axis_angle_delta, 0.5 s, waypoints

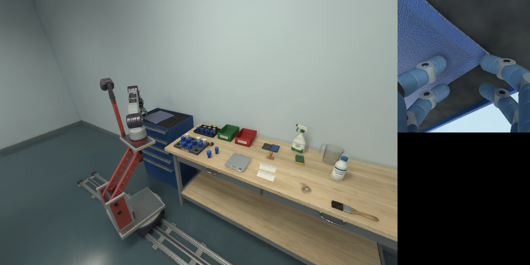R 580 677 87, 20 28 -94, -81 59 0, 37, tips 18 -26 147, 18 26 146, -18 26 146, -18 -26 146. Base. Camera -400 -1455 984, 60 64 -48, 71 -70 -5

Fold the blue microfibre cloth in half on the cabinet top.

position: 0.0 0.0 -0.8; rotation: 0.71 -0.29 -0.64 0.1; gripper: 3.6; thumb: 0.0 0.1 0.0; index: 0.0 0.1 0.0; middle: 0.0 0.0 0.0; ring: 0.0 0.0 0.0
base: 0.0 0.0 0.1
